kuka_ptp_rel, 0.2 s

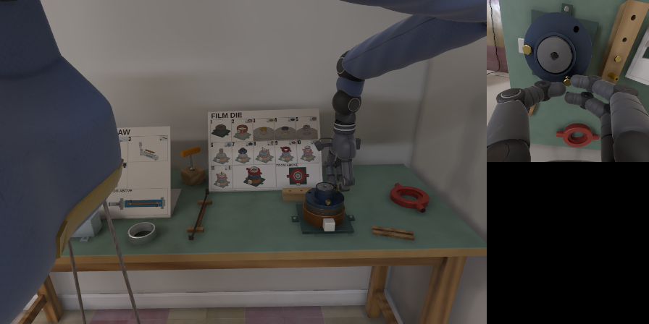R joints 73 68 -95 95 -70 -9 103, 665 -576 922, -1 0 -100, 97 23 -1, 2, tips 0 -15 158, 15 13 161, -15 6 157. Torso joints 910. Base. Camera -254 -434 1410, 90 15 -41, 15 -99 -4

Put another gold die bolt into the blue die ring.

PTP_REL {A1 -0.16, A2 -0.15, A3 -0.01, A4 -0.24, A5 0.17, A6 -0.02, A7 -0.11}
GRIP(0.0)
